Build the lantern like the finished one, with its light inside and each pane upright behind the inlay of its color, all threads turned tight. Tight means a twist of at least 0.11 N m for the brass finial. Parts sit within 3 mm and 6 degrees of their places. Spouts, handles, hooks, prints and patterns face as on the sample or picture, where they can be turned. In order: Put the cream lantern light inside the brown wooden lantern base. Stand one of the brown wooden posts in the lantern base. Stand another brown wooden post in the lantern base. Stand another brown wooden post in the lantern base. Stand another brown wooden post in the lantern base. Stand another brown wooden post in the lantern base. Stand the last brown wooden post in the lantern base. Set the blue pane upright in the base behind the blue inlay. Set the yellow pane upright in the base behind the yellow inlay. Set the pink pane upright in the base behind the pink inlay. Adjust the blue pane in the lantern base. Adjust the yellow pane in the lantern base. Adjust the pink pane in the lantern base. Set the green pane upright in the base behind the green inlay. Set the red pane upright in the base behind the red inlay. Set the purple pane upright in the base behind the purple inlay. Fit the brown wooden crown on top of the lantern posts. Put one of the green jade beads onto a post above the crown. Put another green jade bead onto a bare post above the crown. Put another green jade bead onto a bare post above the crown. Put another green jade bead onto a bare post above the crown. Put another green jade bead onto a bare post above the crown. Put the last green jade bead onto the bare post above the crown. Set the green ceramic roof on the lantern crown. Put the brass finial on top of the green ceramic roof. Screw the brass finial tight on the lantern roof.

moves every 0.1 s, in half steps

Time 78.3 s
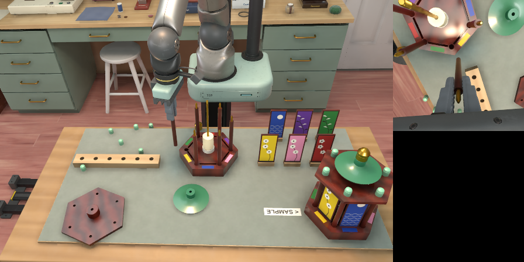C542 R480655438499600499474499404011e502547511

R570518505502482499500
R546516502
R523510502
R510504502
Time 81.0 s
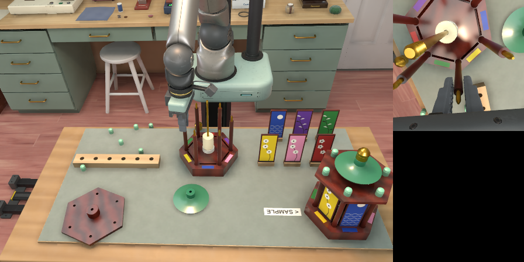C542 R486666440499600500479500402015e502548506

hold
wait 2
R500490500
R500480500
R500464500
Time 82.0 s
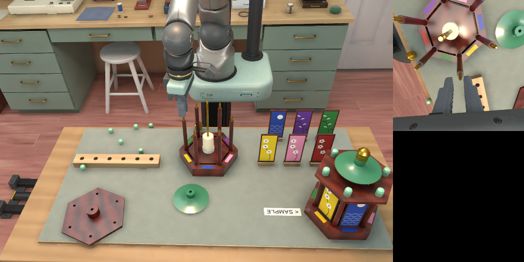C542 R486651441499600500479500402015e505545515

R538454530501496506500
R556464541501494511500
R571474552503494514504
R583486550504494516500
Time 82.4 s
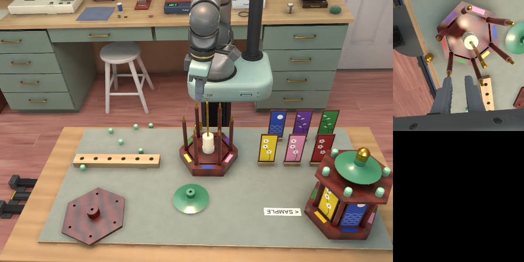C542 R500644450489599501483499401019e511543528

R588498545504494516500
R590510537504494516500
R593518529504494516503
R596524521503494514500
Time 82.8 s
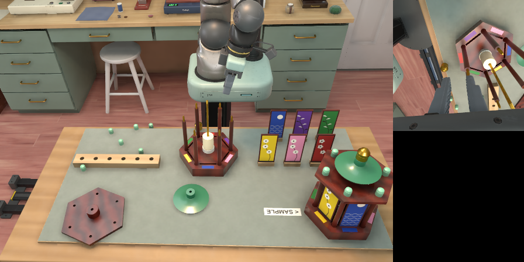C542 R521646458476597502488499401022e515543533

R597530514503494514500
R594532509503494514500
R595532502503494514500
R595534497501494515500
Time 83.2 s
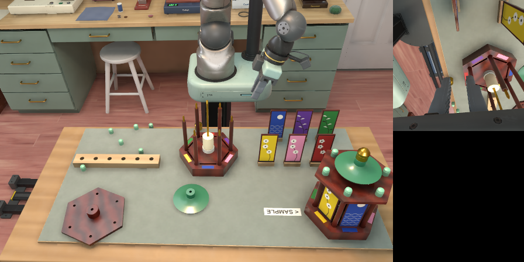C542 R542653460465594502493500400022e517544519

R592536492500494513500
R580536489501496511500
R564534490501498506500
R543526492499498503500
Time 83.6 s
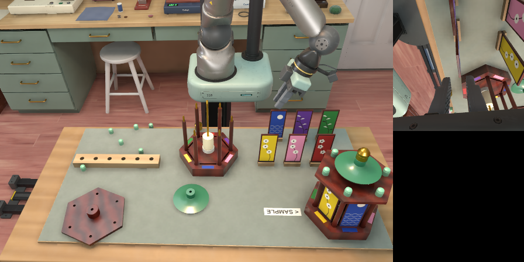C542 R558661457458591502496500400022e525551500

R522516495
R506506499500500500500
R502502499
hold
hold
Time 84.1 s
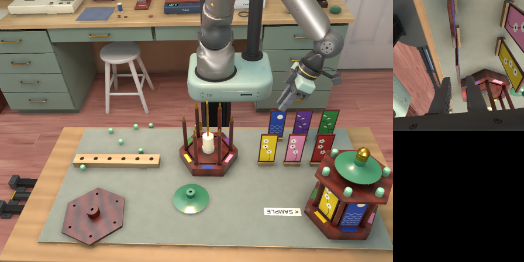C542 R560662457457590501496500400022e527552497

R497508499
R497518499
R500528500502498499500
R500534500
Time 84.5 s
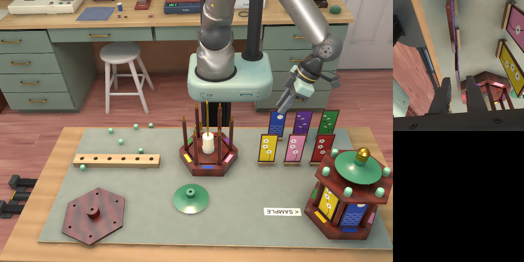C542 R560666457458591501497500400022e528554495

R500528500
R500516500
hold
hold
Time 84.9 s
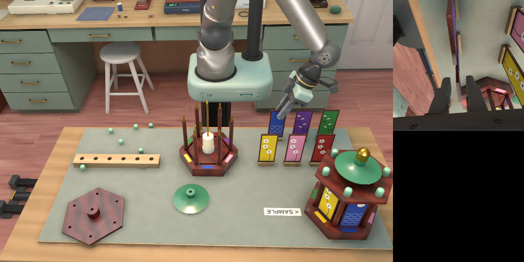C542 R559670457458591502497500400022e529555492

R500500500500500500478
hold
hold
hold
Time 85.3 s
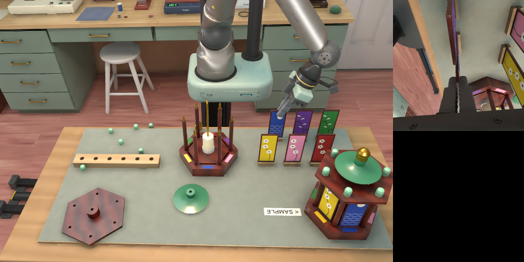C542 R559670457458591502497500400003e529555492

hold
R500494500
R500486500
R499472498
R496460497
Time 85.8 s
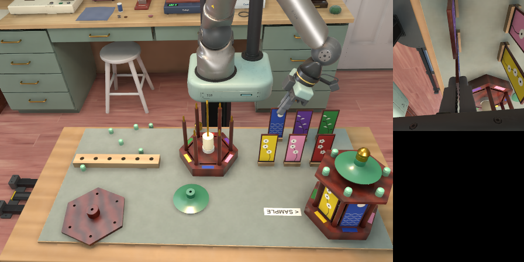C542 R559667457458591502497501400003e528554494

R491444491
R485432483502500499500
R474424471504500498500
R466422459504500498500
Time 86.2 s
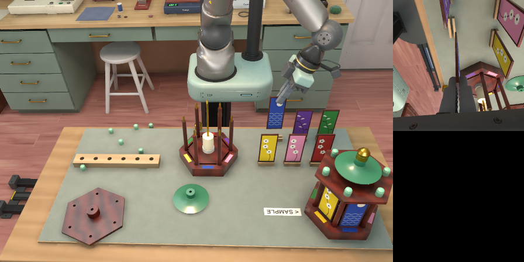C542 R556652453459591503497502400003e523550502

R458426447504502498500
R452434439504502500500
R446446433504500500500
R444456429504500500500
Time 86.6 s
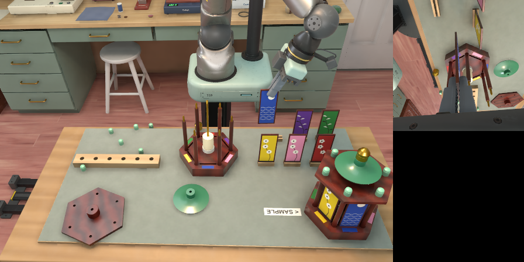C542 R546638440460591506497505400003e519549503

R440468425504500498500
R435480423504500498500
R432494427504500498500
R430504428504500500500
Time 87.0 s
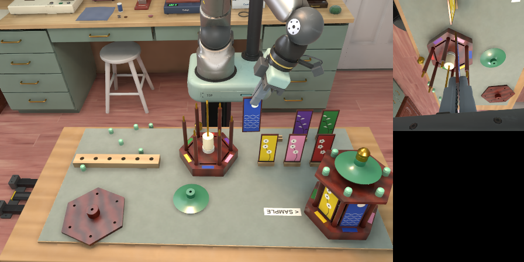C542 R531633424462592509496509400003e515552495

R428518433
R427534440502500499500
R427548454504500498500
R428560469504500498500
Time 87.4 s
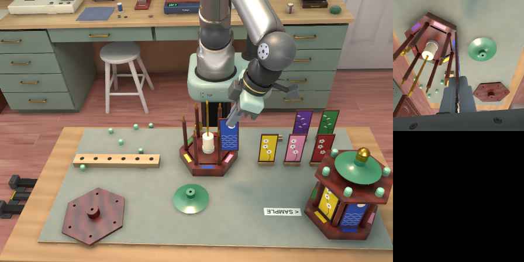C542 R515640411462592513496512401003e510558485

R436568494504500498500
R446570518
R463564537502500499500
R477552547
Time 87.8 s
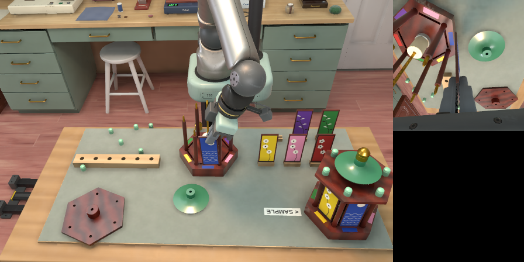C542 R503655413463592515496514401003e506559483

R488532542
R496516529
R500506513
R500502504
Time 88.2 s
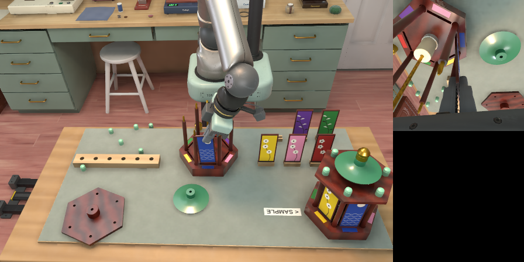C542 R502660420463592515496514401003e505558486

hold
hold
R499502498501498497500
R498506496502498495500
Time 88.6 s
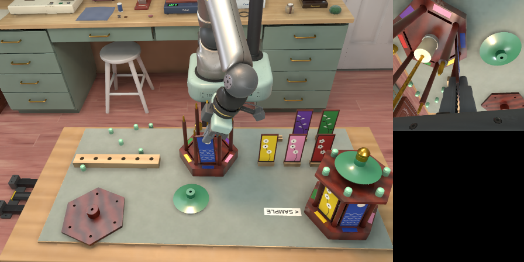C542 R502660420464592515497515401003e505558486

R498510496502500495500
R501510497
R502506504
R500504509
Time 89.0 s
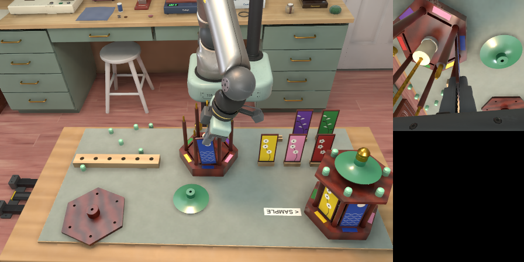C542 R502662420466593515498515401003e504558485

R495502507
R491502504500500500500
R501502502497500508500
R513504504495500516500
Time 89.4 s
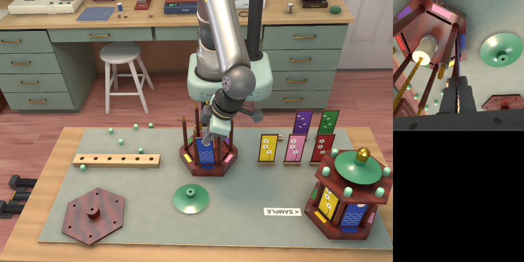C542 R502662421462592513497513401003e505558486

R513504509489498514500
R508502512487500506500
R504504513485500501500
R504508512487500500500
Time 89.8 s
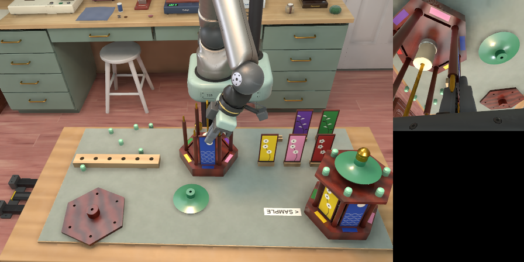C542 R503664423458591503497502400003e508555489

R502508508
R501508502
R499504498500500500500
R500502500
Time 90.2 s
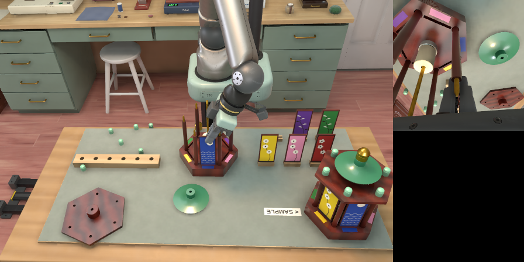C542 R503665424458591502497501400003e509555490

hold
hold
R499502498500500500510
R499502498500500500507
hold
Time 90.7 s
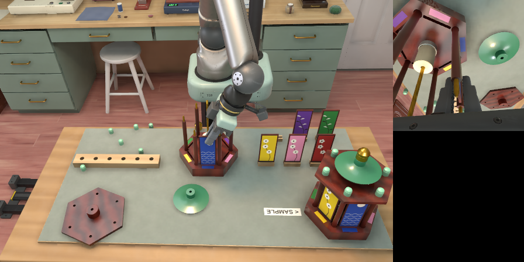C542 R503665424457590502497501400010e509555490

hold
R501492502
R500480500
R500478500
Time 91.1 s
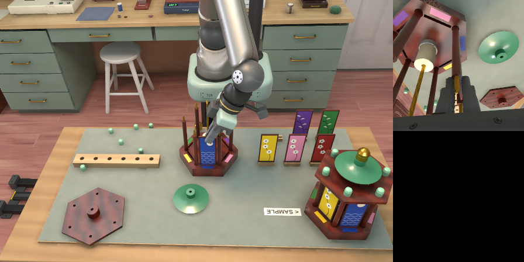C542 R503663424457590502497501400010e509554491

R500486500
R500494500
R500494500
R500490500
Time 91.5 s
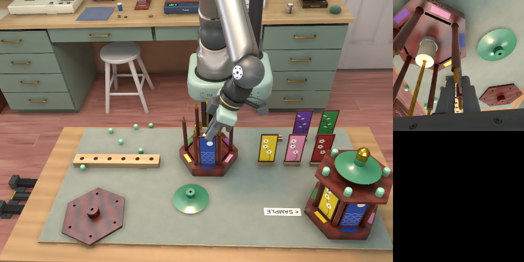C542 R503660424457590502497501400010e509553493

R500486500
R500474500
R503458501
R513454500
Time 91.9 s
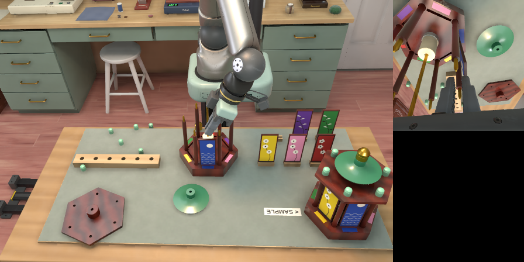C542 R504654424457590502497501400010e509552496

R529458499
R551470503500500500506
R576484509
R594502513500500500510e518506487
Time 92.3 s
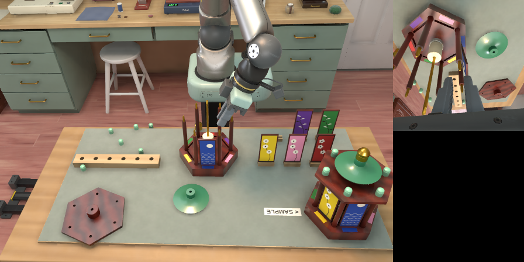C542 R515648425458591502497500400016e512551498

R599518515
R598528516
R598536518
R587542517
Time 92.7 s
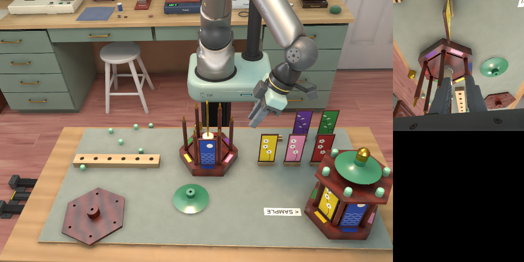C542 R536653428457590502497500400021e518554492

R571544511
R550540506
R530528501
R512514501
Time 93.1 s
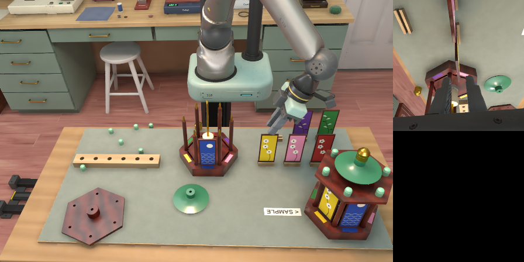C542 R548661430457590502497500400021e523558485

R503506501
hold
hold
hold
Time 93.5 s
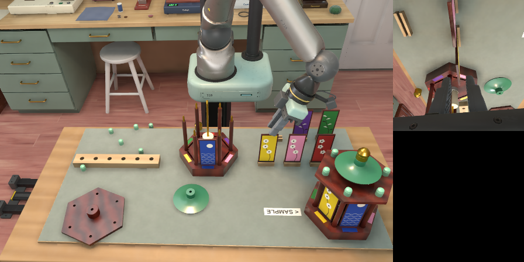C542 R549662430458591502497500400021e524558485

R500508500
R500518500
R499528498497500499500
R500534500
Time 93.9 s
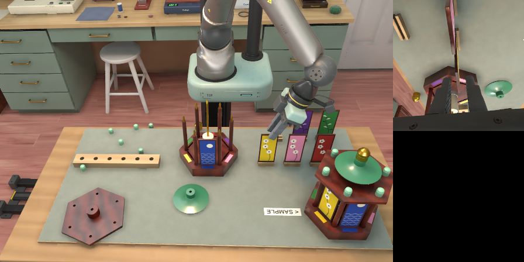C542 R548667430458591501497499400021e524559484

R501528502
R500516500
R499506498
hold
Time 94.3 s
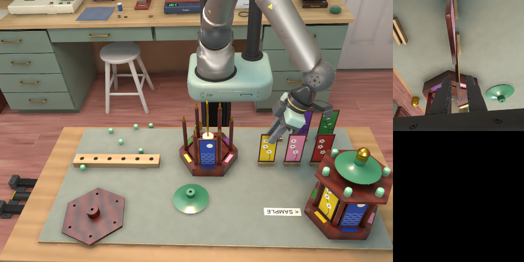C542 R548670430458591501497499400021e525561482

hold
R500500500500500500479
hold
hold
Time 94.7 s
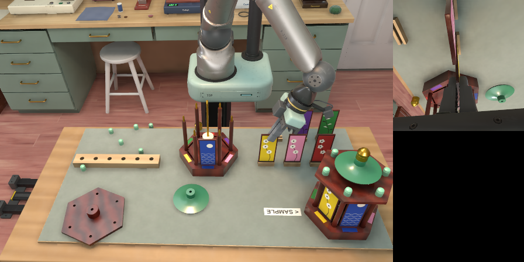C542 R549670430458591501497499400003e525561482

R500500500
hold
R500494500
R500486500
R500472500
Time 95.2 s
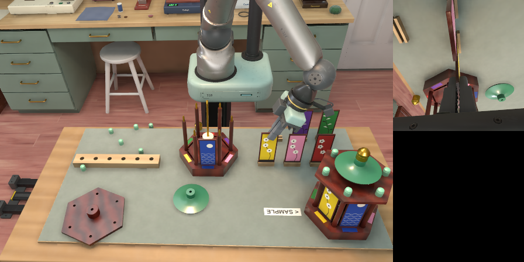C542 R548668430458591501497500400003e525560482

R499462498500500500500
R496458493500502500500
R491454487502508499500
R478452473502516499500
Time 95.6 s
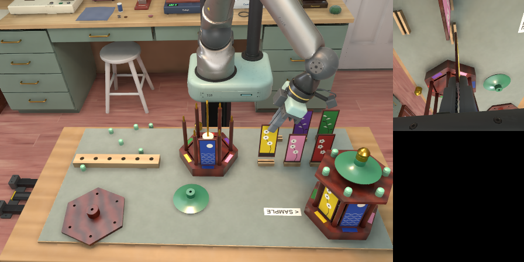C542 R547658428459591503492500400003e523558486

R460456460504524498500
R441468449504530498500
R424478446504534498500
R414486454505536497500
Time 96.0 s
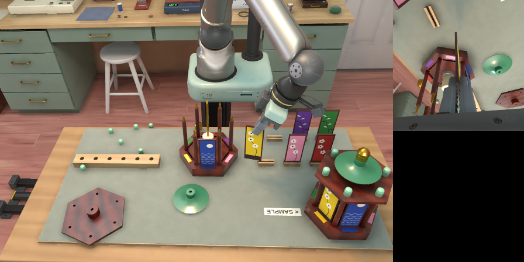C542 R533651417462591516469503405003e518560482

R407492462505536497500
R402498469503534496500
R400500479503534496500
R398500489503536496500
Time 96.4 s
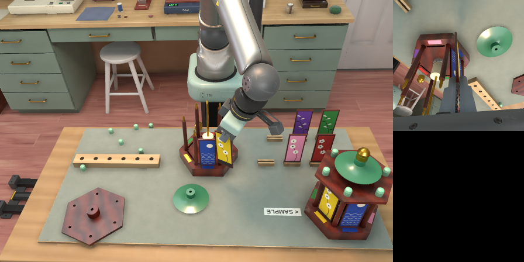C542 R511651411471592528445508417003e510563477

R397502496503536496500
R398506506503534496500
R401508516503534496500e447506502
R409508528503534496500
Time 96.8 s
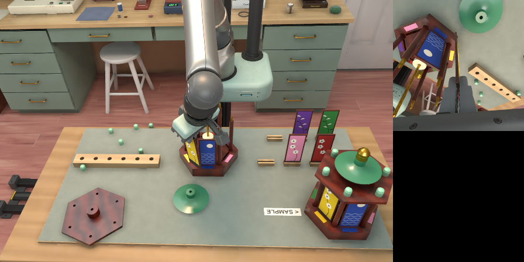C542 R489652413483592536425511435003e499565476

R421512540502534495500
R449518550500528496500
R479520555501522497500
R511522553502514499500
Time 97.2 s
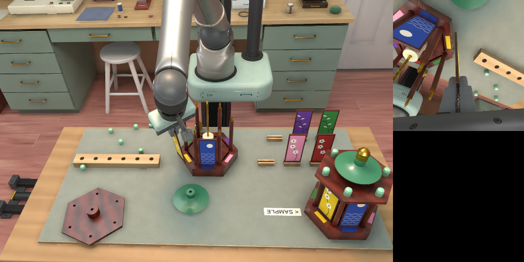C542 R480656424493592539414514451003e493563481

R530522546502508499500
R532518533
R523510520500502500500
R513506507
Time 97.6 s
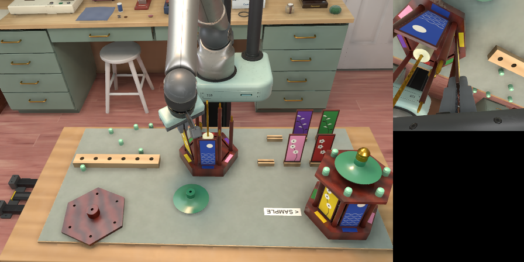C542 R486659431494592539412514454003e495560485

hold
R500500500
hold
hold
R498504501496498497500
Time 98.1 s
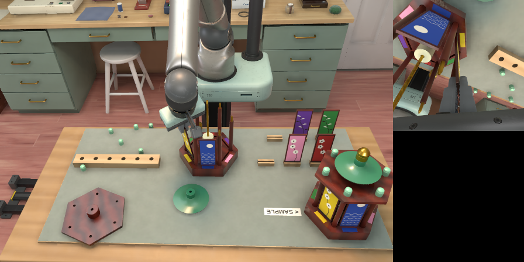C542 R486660431494592539412514454003e495559485

R497508504495498494500
R496508502496500496500
R499508498
R505506502
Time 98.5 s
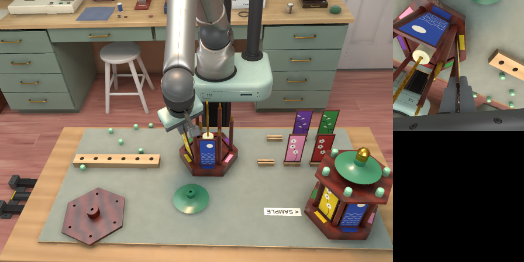C542 R485661431497593537413515453003e494559486

R507504505
R504502507
R500504509
R503504501507500505500
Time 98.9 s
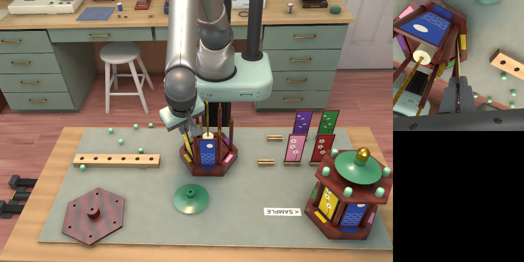C542 R486662432496593536413514452003e495558487

R510504493511500512500
R514504493508500516500
R513502500498500514500
R513504503493500513500
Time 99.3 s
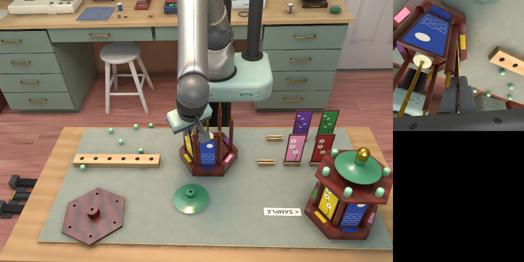C542 R489663431486591540412507453003e498560484

R513508503495500512500
R508508503
R503508501499500503500
hold
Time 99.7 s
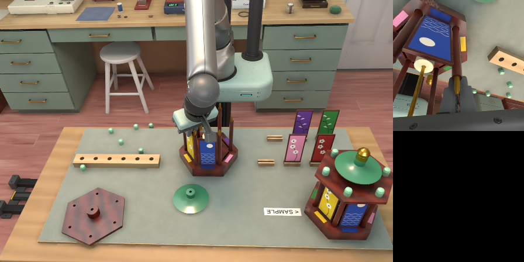C542 R490665432481591537412501453003e501559484

hold
hold
R500502500499500498510
R500502500499500498507
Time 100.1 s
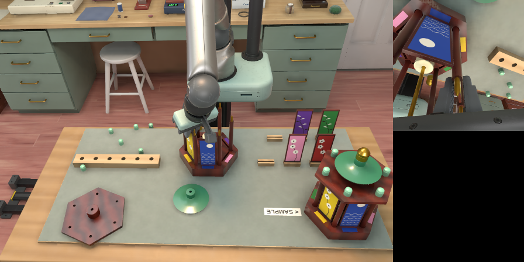C542 R490665432481591537412501453013e501559484

hold
hold
R500492500
R500480500
